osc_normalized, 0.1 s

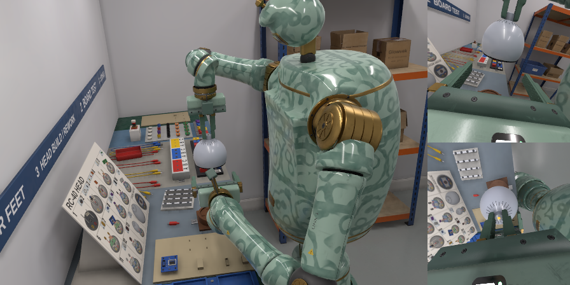R 300 -169 306, 0 -1 -100, -100 -2 0, 16. L 299 -96 192, 1 -100 0, -100 -1 0, 110. Base. Camera 380 923 718, -8 -92 -37, -99 11 -7

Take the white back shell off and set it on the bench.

[0.000, 0.000, 0.000, 0.000, 0.000, 0.000, 1.00, -0.001, -0.123, -0.007, 0.000, 0.000, 0.000, -0.56, 0.000, 0.000, 0.000]
